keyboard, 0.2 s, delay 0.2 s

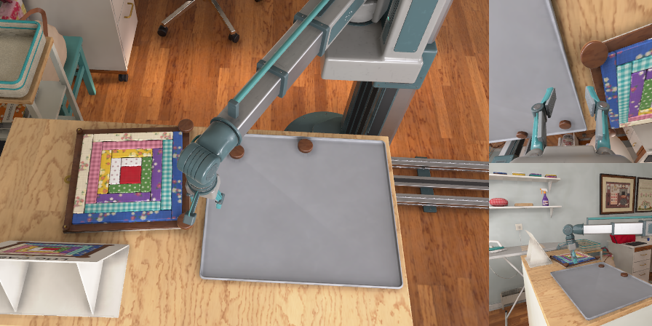R -63 1154 623, 4 99 15, -97 0 25, 52. Camera 1220, 2 84 54, 100 -3 0

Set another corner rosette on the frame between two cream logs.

> d37 f2 w28 q2
